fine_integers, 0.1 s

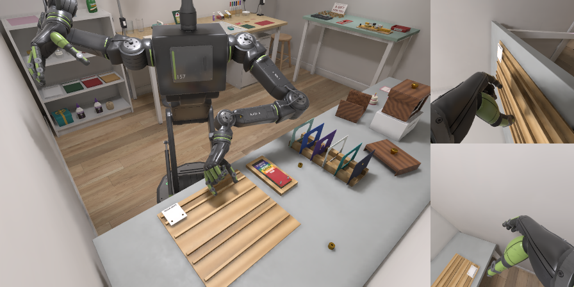R 351 -367 408, 61 47 -64, 56 -83 -7, 96, tips 15 -12 123, 21 106 124, 4 106 125, -13 107 122, -28 104 102. L 517 49 48, 65 35 -67, -46 89 1, 48, tips 15 -3 124, 15 -90 126, 6 -43 74, -9 -40 66, -22 -39 59. Base. Camera 1058 -84 683, -76 14 -63, 18 98 1
35127,-36694,40814,-24900,-7191,-11350,9600,1495,-1202,12307,2111,10564,12424,395,10633,12532,-1254,10668,12163,-2815,10436,10223,51709,4946,4849,-5486,22588,2588,4817,1507,-349,12438,1522,-8996,12562,614,-4337,7378,-947,-4023,6586,-2156,-3894,5948,0,0,0

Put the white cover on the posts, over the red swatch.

35131,-36709,40808,-24895,-7209,-11371,9600,1492,-1200,12307,2113,10562,12425,393,10631,12533,-1256,10666,12164,-2816,10434,10224,53090,-517,4755,-5474,22570,2538,4778,1522,-359,12439,1526,-9016,12561,615,-4341,7350,-949,-4029,6547,-2141,-3887,5947,3,4,-2
